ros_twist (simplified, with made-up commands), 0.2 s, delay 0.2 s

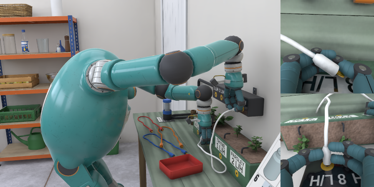R 521 -320 228, 9 0 -100, 3 100 1, 7, tips 0 -14 129, 12 10 131, -12 12 130. L 474 -132 24, 1 -3 -100, 2 100 -3, 0, tips 0 -6 123, 12 5 127, -12 5 127. Base. Camera 86 -1211 497, 10 97 -20, 99 -11 -3

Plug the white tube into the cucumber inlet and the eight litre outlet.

right_twist: {linear: {x: 0.005, y: 0.000, z: 0.000}, angular: {x: 0.00, y: 0.00, z: 0.00}}
right_gripper: {position: 0.000}
right_thumb: {thumb_x: 0.000, thumb_y: 0.018, thumb_z: -0.016}
right_index: {index_x: 0.000, index_y: -0.019, index_z: -0.013}
right_middle: {middle_x: 0.000, middle_y: -0.018, middle_z: -0.014}
left_twist: {linear: {x: 0.000, y: 0.000, z: 0.000}, angular: {x: 0.00, y: 0.00, z: 0.00}}
left_gripper: {position: 0.000}
left_thumb: {thumb_x: 0.000, thumb_y: 0.000, thumb_z: 0.000}
left_index: {index_x: 0.000, index_y: 0.000, index_z: 0.000}
left_middle: {middle_x: 0.000, middle_y: 0.000, middle_z: 0.000}
cmd_vel: {linear: {x: 0.000, y: 0.000}, angular: {z: 0.00}}
